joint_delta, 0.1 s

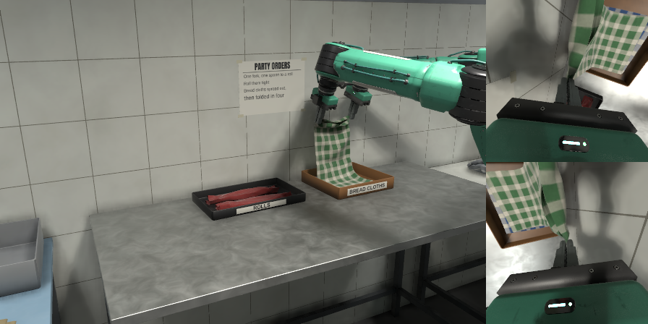R joints 94 12 -94 57 80 -75 -44, 816 -72 275, 34 0 -94, 94 1 34, 2. L joints 101 15 -109 60 93 -67 -44, 817 105 274, 35 0 -94, -94 0 -35, 3. Torso joints 750. Base. Camera -490 1155 567, 85 -45 -27, -48 -88 -3

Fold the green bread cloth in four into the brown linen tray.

R483489496477478534486502 L483498494492473530518501 B500500500
